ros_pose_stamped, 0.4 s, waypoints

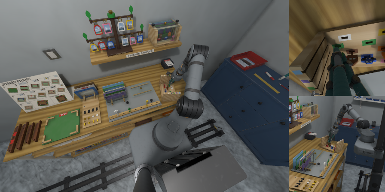R 541 -345 68, 27 4 -96, -94 -20 -27, 11. Camera 5 146 863, 51 -18 -84, -34 -94 0
pose: {position: {x: 0.5414, y: -0.3454, z: 0.0677}, orientation: {x: -0.768, y: 0.626, z: -0.094, w: 0.102}}
gripper: {position: 0.0112}

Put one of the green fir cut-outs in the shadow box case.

pose: {position: {x: 0.5420, y: -0.3436, z: 0.0637}, orientation: {x: -0.770, y: 0.625, z: -0.096, w: 0.082}}
gripper: {position: 0.0000}
